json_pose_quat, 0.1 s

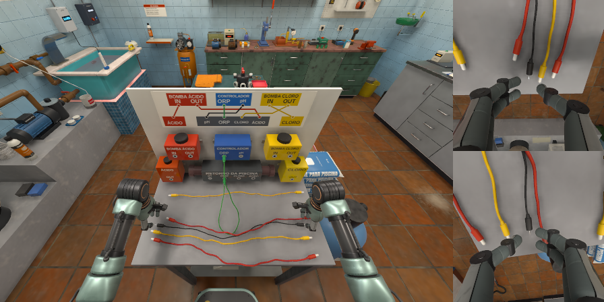R 403 -339 64, -1 -7 -100, 99 -12 0, 21, tips 0 -19 146, 12 19 147, -12 19 146. L 404 311 71, 0 7 -100, -100 7 1, 25, tips 0 22 146, 12 -20 147, -12 -20 146. Base. Head 0 46. Camera 133 -1 762, 70 0 -72, 0 -100 0
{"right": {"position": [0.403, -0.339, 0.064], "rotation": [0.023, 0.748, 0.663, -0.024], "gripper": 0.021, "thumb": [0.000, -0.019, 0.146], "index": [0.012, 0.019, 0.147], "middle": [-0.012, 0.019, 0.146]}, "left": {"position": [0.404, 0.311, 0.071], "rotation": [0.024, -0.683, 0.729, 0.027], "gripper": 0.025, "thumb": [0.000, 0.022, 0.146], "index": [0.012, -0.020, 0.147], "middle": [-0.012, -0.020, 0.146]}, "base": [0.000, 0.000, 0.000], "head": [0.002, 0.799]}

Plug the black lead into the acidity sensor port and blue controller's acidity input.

{"right": {"position": [0.405, -0.331, 0.049], "rotation": [0.023, 0.735, 0.677, -0.024], "gripper": 0.013, "thumb": [0.000, -0.014, 0.146], "index": [0.012, 0.014, 0.147], "middle": [-0.012, 0.015, 0.146]}}
